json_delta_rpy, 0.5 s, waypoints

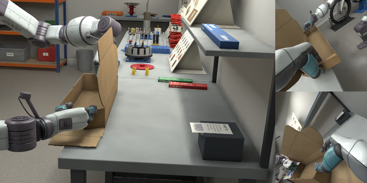R 641 -198 811, 1 99 -11, 100 -1 2, 32, tips 30 23 153, 25 95 155, 9 54 91. L 649 236 785, 0 4 -100, 0 100 4, 6, tips 23 -38 153, 25 -74 153, 9 -56 78. Base. Camera 867 -1323 1221, -3 96 -29, 100 5 4

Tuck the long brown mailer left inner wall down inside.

{"right": {"position": {"x": -0.5, "y": -0.1, "z": -9.6}, "rotation": {"roll": -0.1, "pitch": 0.8, "yaw": 0.1}, "grip": 0.32, "thumb": {"thumb_x": -8.6, "thumb_y": -4.5, "thumb_z": 0.1}, "index": {"index_x": -2.8, "index_y": 2.6, "index_z": -0.2}, "middle": {"middle_x": 0.0, "middle_y": 0.0, "middle_z": -0.7}}, "left": {"position": {"x": 1.9, "y": 0.2, "z": -16.2}, "rotation": {"roll": 0.7, "pitch": 0.2, "yaw": -0.4}, "grip": 0.00, "thumb": {"thumb_x": 0.4, "thumb_y": -14.6, "thumb_z": -4.4}, "index": {"index_x": -0.7, "index_y": 8.1, "index_z": -2.4}, "middle": {"middle_x": 0.0, "middle_y": 0.4, "middle_z": 0.3}}, "base": {"forward": -0.1, "left": 0.0, "turn_left": 0.0}}
